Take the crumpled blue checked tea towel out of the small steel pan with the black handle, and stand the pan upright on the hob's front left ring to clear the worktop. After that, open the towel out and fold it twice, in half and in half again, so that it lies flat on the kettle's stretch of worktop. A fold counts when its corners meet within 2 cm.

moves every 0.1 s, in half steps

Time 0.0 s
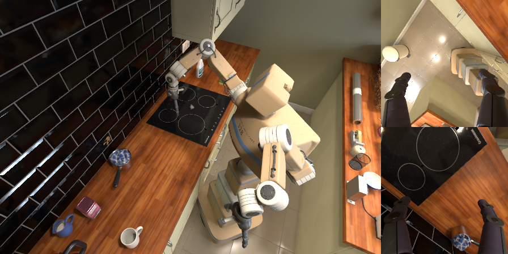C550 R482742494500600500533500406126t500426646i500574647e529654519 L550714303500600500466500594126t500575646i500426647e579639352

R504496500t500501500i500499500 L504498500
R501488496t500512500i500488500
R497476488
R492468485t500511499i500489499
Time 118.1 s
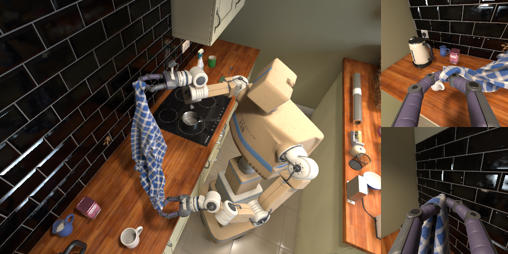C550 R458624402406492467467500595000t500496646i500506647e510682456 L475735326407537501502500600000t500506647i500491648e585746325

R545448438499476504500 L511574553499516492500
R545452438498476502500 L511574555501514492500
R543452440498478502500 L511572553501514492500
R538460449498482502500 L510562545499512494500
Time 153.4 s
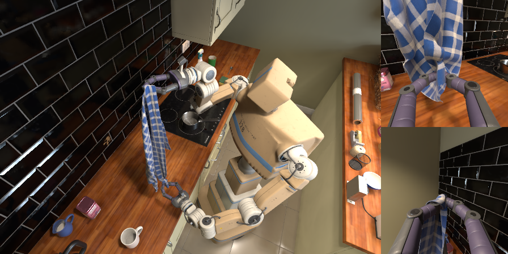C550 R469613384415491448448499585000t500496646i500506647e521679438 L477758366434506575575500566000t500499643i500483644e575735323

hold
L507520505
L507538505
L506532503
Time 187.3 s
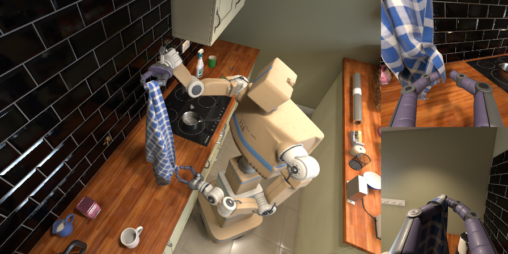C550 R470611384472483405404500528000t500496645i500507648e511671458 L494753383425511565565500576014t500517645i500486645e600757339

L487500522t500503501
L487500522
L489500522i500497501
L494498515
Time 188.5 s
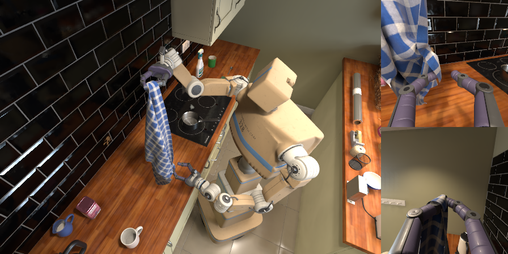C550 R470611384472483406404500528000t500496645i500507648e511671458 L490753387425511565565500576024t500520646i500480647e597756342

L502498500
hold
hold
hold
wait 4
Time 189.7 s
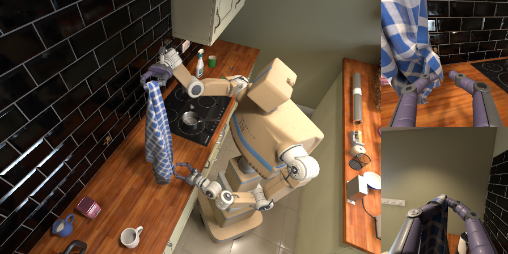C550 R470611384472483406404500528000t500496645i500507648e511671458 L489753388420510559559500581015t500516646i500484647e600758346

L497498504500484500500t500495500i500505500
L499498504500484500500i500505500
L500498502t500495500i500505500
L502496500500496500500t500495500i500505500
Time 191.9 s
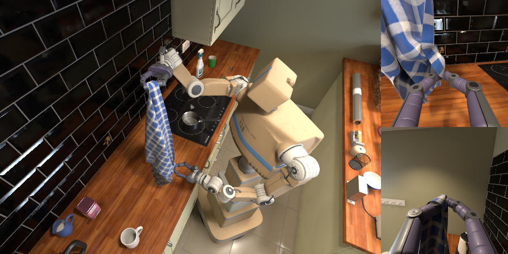C550 R470611384472483406404500528000t500496645i500507648e511671458 L488753388414510550551500586000t500504645i500493647e603759352

hold
hold
R498506514500512498500 L502494486500494500500
R490514530500522498500 L501492472500488498500
R483520542502532498500 L501492460500482496500
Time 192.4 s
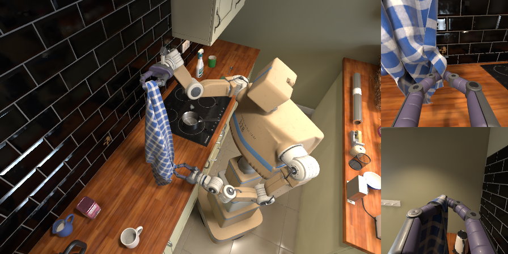C550 R468613387465483408407501536000t500496645i500507648e511675458 L488753385412511547547500588000t500504645i500493647e604759352

R478522549504536498500 L500490454500478498500
R476524551504538498500 L500490452498478498500
R476524549502538498500 L498490452498478496500
R476526549502540498500 L498490450500476496500
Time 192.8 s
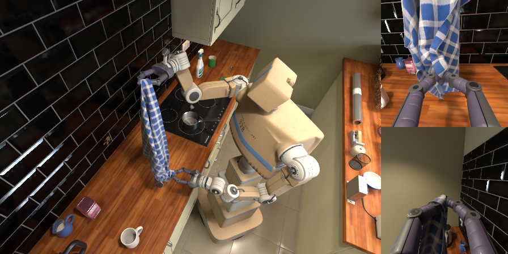C550 R462619398442485420419501559000t500496645i500507647e509682459 L487751375407513533533500594000t500504645i500493647e607760354

R476526549504540498500 L498488450500476498500
R476526549504540498500 L500486452500476498500
R476526547504540498500e497538504 L500484452500476496500
R478530547504540498500 L498482454500478496500e494498515
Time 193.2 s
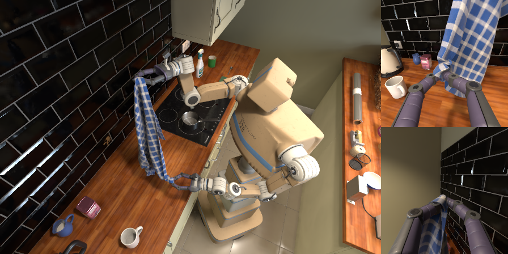C550 R455625409421488440439501579000t500496646i500506647e508689460 L486749365403516517517499598000t500504646i500494647e608761358

R479534545504538498500 L498478454498478498500e492492503
R476538551502536498500e487538556 L498468450498476500500e491488493
R471554558501532496500 L499468446500474500500e485496496
R468560564501526494500 L499456442500474502500e477494507
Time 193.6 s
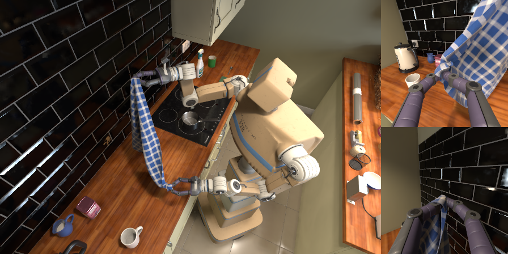C550 R449634420408491462462501592000t500496646i500506647e506697469 L485744353401517501501500600000t500504646i500493647e606760358

R464568569503524494500 L498446438498474502500e468492500
R464576569503526492500 L496438438498472502500e460488489
R466578567503526492500e501530591 L497432440500472502500e451484480
R469580560501524494500e507524592 L499430446500474502500e445480477
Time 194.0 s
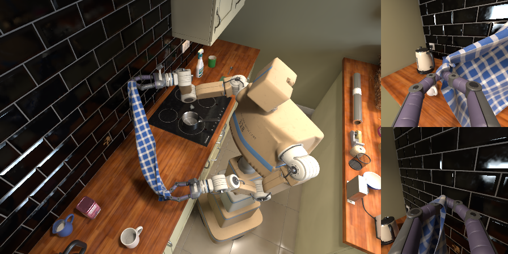C550 R441650435402497479479501598000t500496646i500506647e506705485 L484732340403515482482500598000t500504646i500494647e599758356

R471582556501524494500e509514592 L500426450499474504500e438476473
R474580550501518494500e514508579 L501422456499480506500e439472479
R477580545501512494500e516512567 L503416459499484506500e442468489
R482578536501508494500e519514556 L504412465499488508500
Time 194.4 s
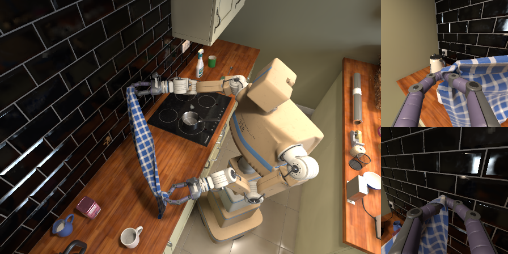C550 R434668446400501492492500600000t500496646i500506647e509709502 L483717331406512469469500595000t500504646i500494647e588753352

R484580532501506494500e519510552 L505406471497490508500
R486578530501506494500e518504546 L505410475497490508500
R487574528499506494500e515502536 L503412477497490506500
R491560521500504496500e511504525 L504426481497492506500
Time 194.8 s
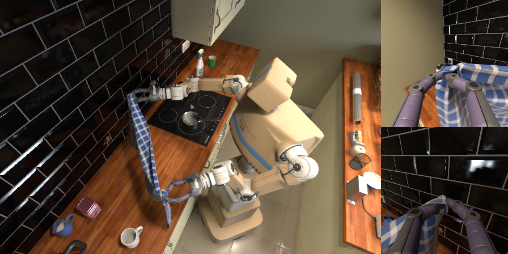C550 R430686453400506496496500600000t500496646i500506647e513710512 L483698325407506463463500593000t500504646i500494647e576744352

R494542513500504498500e508500515 L504448487499494504500
R499520506e503498506 L505470491
Re500500498 L505486495500498502500
hold
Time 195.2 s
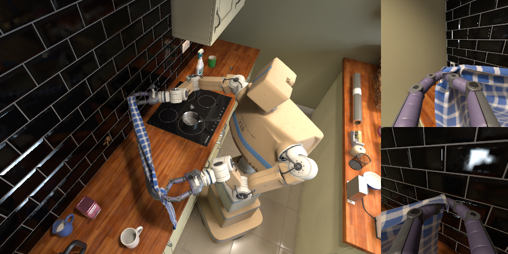C550 R429692455400507498498501600000t500496646i500506647e514710515 L483691324408504460460500592000t500504646i500494647e571740352

hold
hold
hold
R503496496
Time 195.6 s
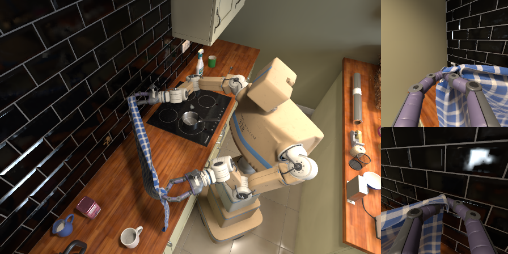C550 R429692455400507498498501600000t500496646i500506647e514710515 L483691324408503460460500592000t500504646i500494647e571740352

R503496494 L506498499
R503496494
hold
hold
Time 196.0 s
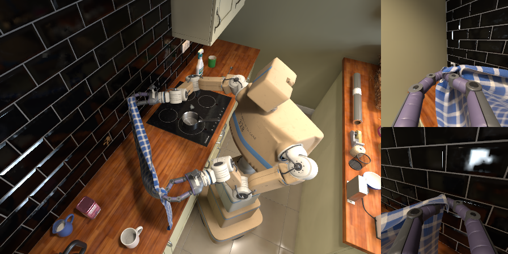C550 R429692454400507498498500600000t500496646i500506647e514709514 L483691324408503460460500592000t500504646i500494647e571740352

hold
hold
hold
hold
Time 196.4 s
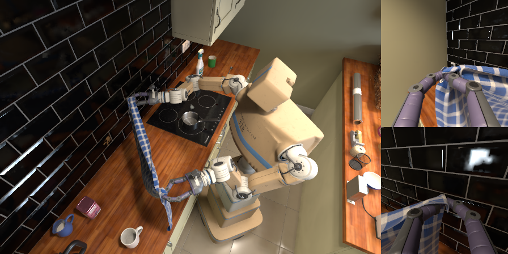C550 R429692455400507498498501600000t500496646i500506647e514710514 L483691324408503460460500592000t500504646i500494647e571740352

hold
hold
hold
hold
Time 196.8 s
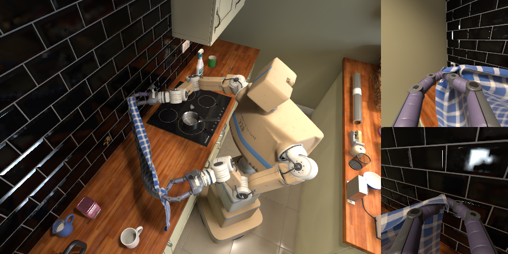C550 R429692454400507498498501600000t500496646i500506647e514710514 L483691324408503460460500592000t500504646i500494647e571740352

hold
hold
hold
hold
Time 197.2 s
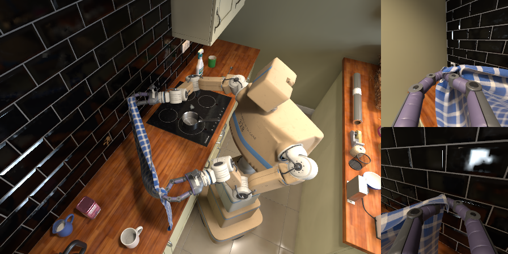C550 R429692454400507498498501600000t500496646i500506647e514710514 L483691324408503460460500592000t500504646i500494647e571740352

hold
hold
hold
hold
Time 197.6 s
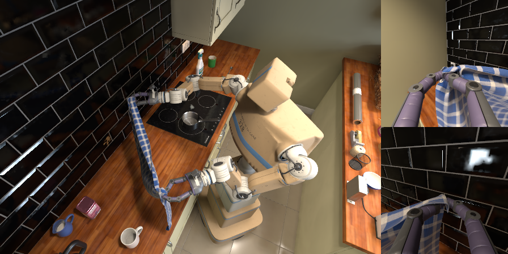C550 R429692455400507498498501600000t500496646i500506647e514710514 L483691324408503460460500592000t500504646i500494647e571740352

hold
hold
hold
hold
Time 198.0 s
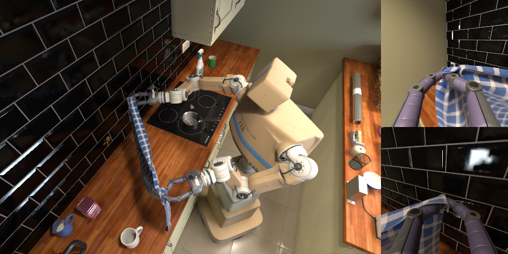C550 R429692454400507498498501600000t500496646i500506647e514710514 L483691324408503460460500592000t500504646i500494647e571740352

hold
hold
hold
hold
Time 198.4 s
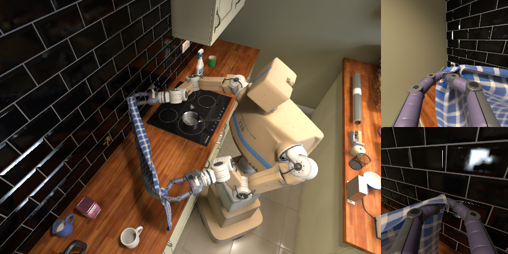C550 R429692455400507498498501600000t500496646i500506647e514710514 L483691324408503460460500592000t500504646i500494647e571740352

hold
hold
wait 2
L506496497
R502496504 L507496493
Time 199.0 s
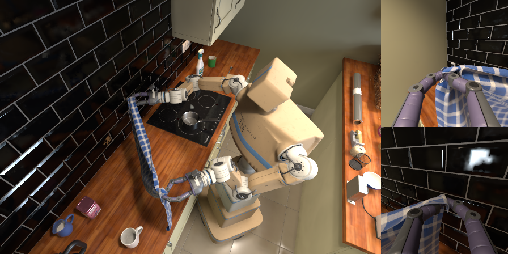C550 R429692455400507498498501600000t500496646i500506647e514710514 L483691323408503460460500592000t500504646i500494647e571740352

R501496508 L509496489
R499498510 L510496487
R499496510 L510496487
R499496510 L511498489
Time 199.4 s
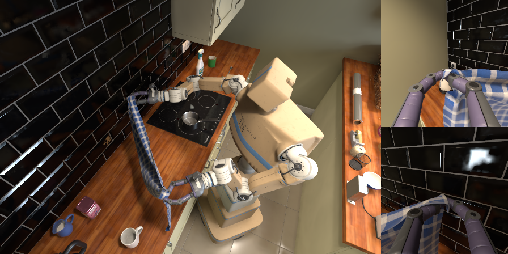C550 R428692457400507498498501600000t500496646i500506647e515711515 L484691321408503460460500592000t500504646i500494647e572740350

R499496510 L509498489
R499496510 L509496489
R499496510 L508496487
R499498508 L510496487
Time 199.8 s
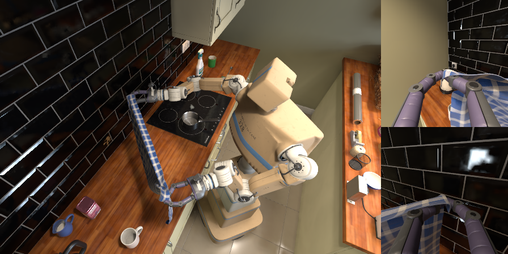C550 R427692459400507498498500600000t500496646i500506647e516712516 L485691319408503460460500592000t500504646i500494647e573741349

R499496508 L510498487
R499496510500500500500 L511498489
R499496510 L509496489
R499496510 L508496487
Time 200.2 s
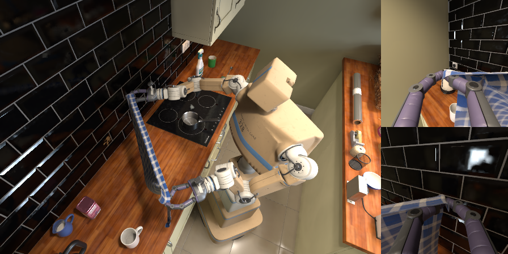C550 R426692461400507497497500600000t500496646i500506647e517714517 L486691317408503460460500592000t500504646i500494647e573742347

R499496510e500498504 L509496489
R506496497e497500494 L504498501
L503496506
hold
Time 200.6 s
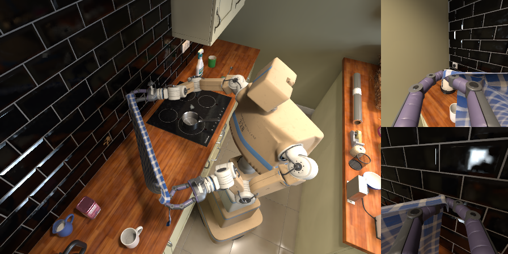C550 R426692461400507497497500600000t500496646i500506647e517714517 L486691317408503460460500592000t500504646i500494647e573742347

hold
hold
hold
hold
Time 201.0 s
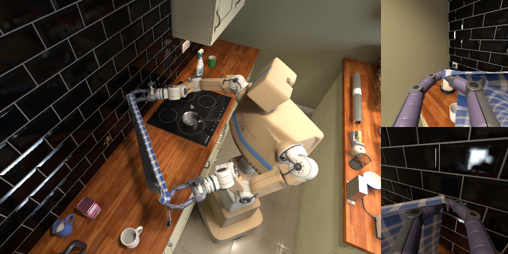C550 R426692461400507497498500600000t500496646i500506647e517714517 L486691317408503460460500592000t500504646i500494647e573742347

hold
R502496498
hold
hold
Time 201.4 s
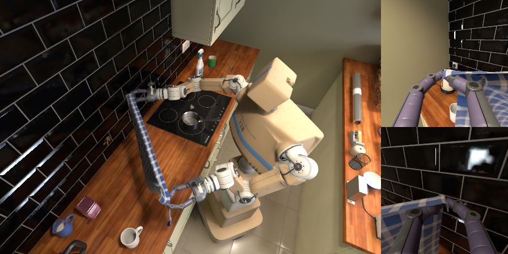C550 R426692461400507497498500600000t500496646i500506647e517714516 L486691317408503460460500592000t500504646i500494647e573742347

R504496500
hold
hold
R504496500
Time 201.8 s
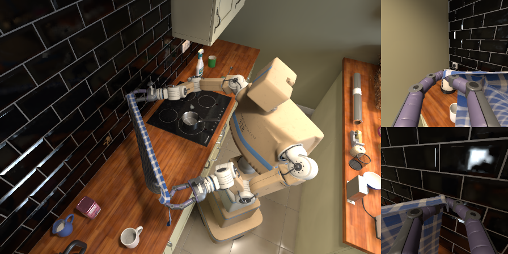C550 R426692461400507497498500600000t500496646i500506647e517714516 L486691317408503460460500592000t500504646i500494647e573742347

hold
hold
R516500514500500498500 L518504514500506502500
R532504532499502494500 L530512529500514504500
R546508549499504492500e531560502 L542516545499520508500
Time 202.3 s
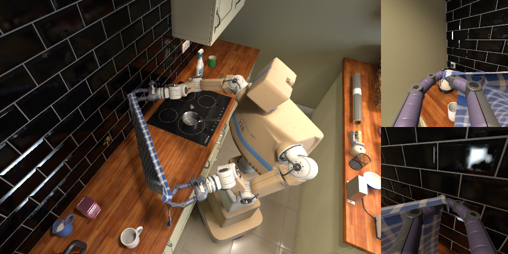C550 R429693464400509498498501600000t500496646i500506647e519716518 L488693320407502464464500593000t500504646i500494647e577745348

R556508560501504490500e540588481 L551522556499524510500
R558510565501504488500e541608443 L554524562499528510500
R559508567499506490500e539610388 L554526564499530510500
R559510571499508490500e534596333 L552530564501530508500
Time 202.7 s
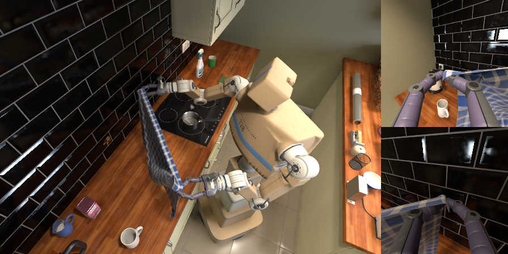C550 R440695477401516500500501600000t500496646i500506647e527738505 L498698332402496481481499598000t500504646i500494647e595755343

R559512573501510488500e526556301 L552530566501530508500
R562516577500510486500e515506315 L553528568499530510500
R562516577500508486500e503476365 L555530570499532510500
R564514579501508488500e492466420 L555528572499532510500
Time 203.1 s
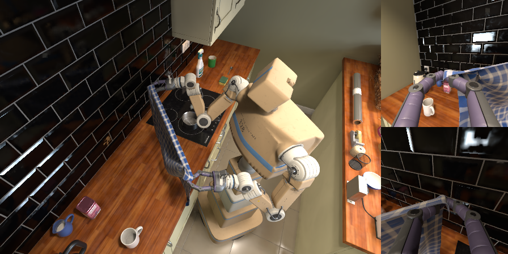C550 R452699491403525504504501600000t500495646i500506647e531742464 L509704346401490501501499600000t500504646i500494647e613758332

R562514577501508488500e484470466 L553528568501530508500
R557514574501508488500 L548526565501528508500
R553512568499508488500 L544524559499526508500
R541508551499506492500 L534520544499520506500
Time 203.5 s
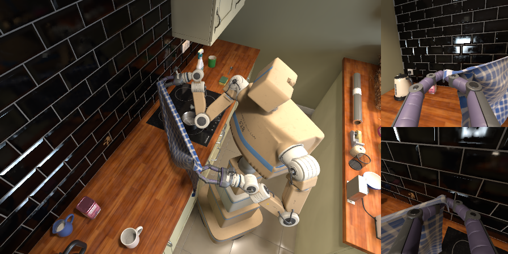C550 R464703505406532507508501600000t500495646i500506647e527736459 L518710359403484520520500598000t500504646i500493648e627758328

R526504533499504494500 L524512529500514504500
R514502516 L514504514
L506500503500504502500
L504498500
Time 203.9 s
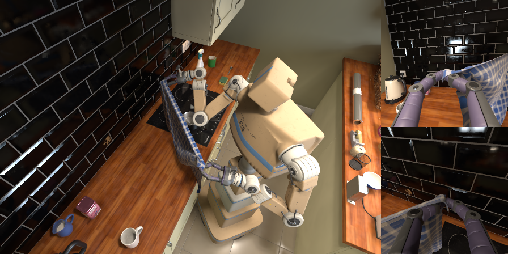C550 R467704509407535508509501600000t500495646i500506647e525735461 L521712363405483526526500597000t500504646i500493648e631757327

hold
hold
hold
hold
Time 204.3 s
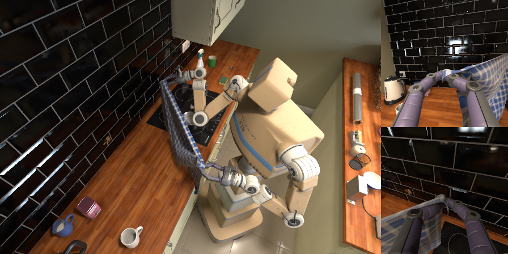C550 R467704509407535508509501600000t500495646i500506647e525735461 L521712363405482526527500596000t500504646i500493648e631757326

hold
hold
hold
hold
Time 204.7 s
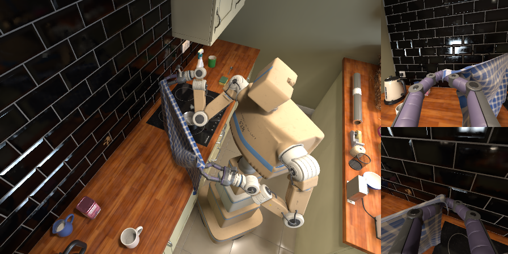C550 R467704509407535508509501600000t500495646i500506647e525735461 L521712363405482526527500596000t500504646i500493648e631757326

hold
hold
hold
hold
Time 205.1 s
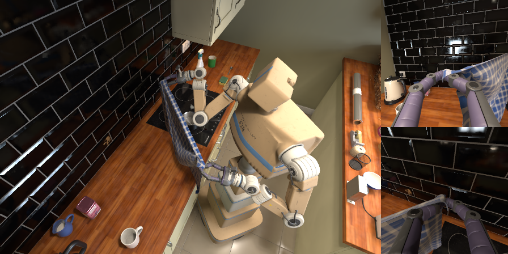C550 R467704509407535508509501600000t500495646i500506647e525735461 L521712363405482526527500596000t500504646i500493648e631757326

hold
hold
hold
hold
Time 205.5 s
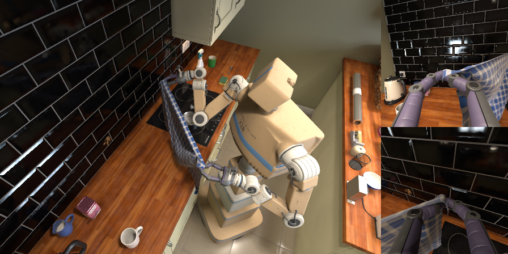C550 R467704509407535508509501600000t500495646i500506647e525735461 L521712363405482526527500596000t500504646i500493648e631757326

hold
hold
hold
hold
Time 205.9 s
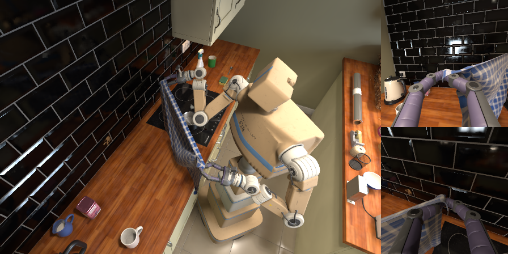C550 R467704509407535508509501600000t500495646i500506647e525735461 L521712363405482526527500596000t500504646i500493648e631757326

hold
hold
hold
hold
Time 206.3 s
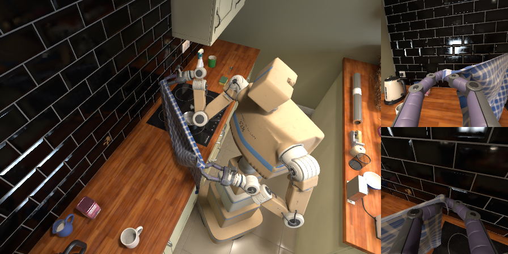C550 R467704509407535508509501600000t500495646i500506647e525735461 L521712363405482526527500596000t500504646i500493648e631757326

hold
hold
hold
hold
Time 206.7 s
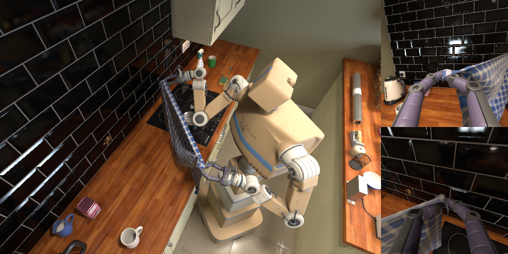C550 R467704509407535508509501600000t500495646i500506647e525735461 L521712363405482526527500596000t500504646i500493648e631757326

hold
hold
hold
hold
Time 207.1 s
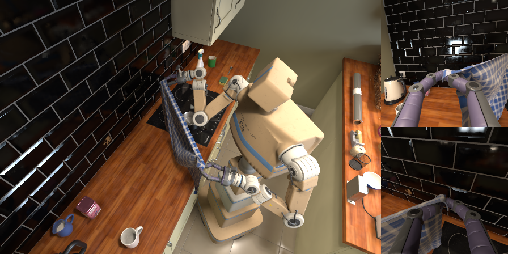C550 R467704509407535508509501600000t500495646i500506647e525735461 L521712363405482526527500596000t500504646i500493648e631757326

hold
hold
hold
hold
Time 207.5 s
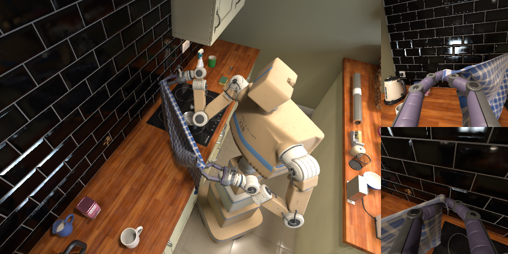C550 R467704509407535508509501600000t500495646i500506647e525735461 L521712363405482526527500596000t500504646i500493648e631757326

hold
hold
hold
hold
R486512498500502498500 L487512492499500490500
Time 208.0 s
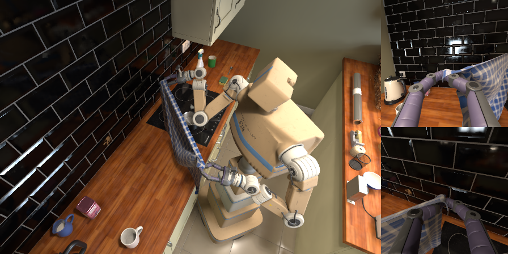C550 R467704509407535509509501600000t500495646i500506647e525735461 L521712363405483526527500596000t500504646i500493648e631757326

R469530494499502494500 L468528486496500480500
R454544488499500492500 L451540482493500473500
R450546486499500492500 L447542480492500471500
R454542488499496492500 L449538480495498472500
